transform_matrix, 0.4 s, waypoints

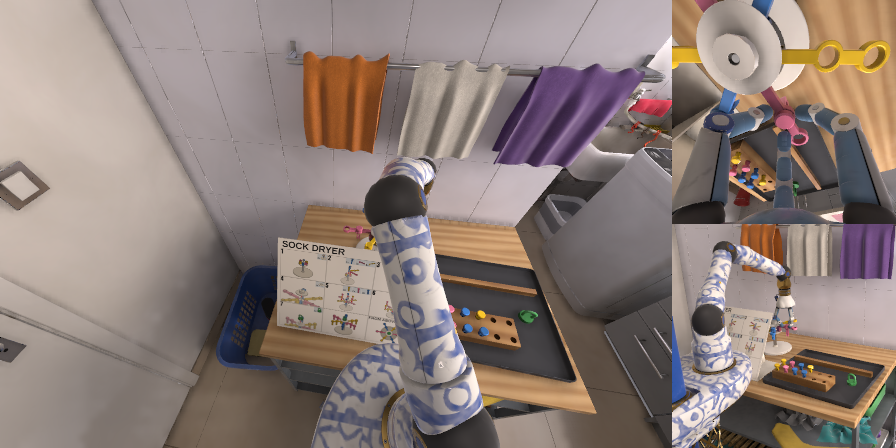R 593 23 149, -1 -2 -100, 52 -85 1, 32, tips 0 -24 147, 20 12 146, -22 13 147. Base. Camera 18 164 797, 66 11 -74, 17 -99 0
matrix: 0.853 0.522 -0.009 0.593 0.522 -0.853 -0.021 0.023 -0.019 0.014 -1.000 0.149; gripper: 0.032; thumb: 0.000 -0.024 0.147; index: 0.020 0.012 0.146; middle: -0.022 0.013 0.147
base: 0.000 0.000 0.000

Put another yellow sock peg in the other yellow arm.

matrix: 0.853 0.522 -0.001 0.589 0.522 -0.853 -0.027 0.020 -0.015 0.022 -1.000 0.160; index: 0.021 0.012 0.146; middle: -0.021 0.012 0.147
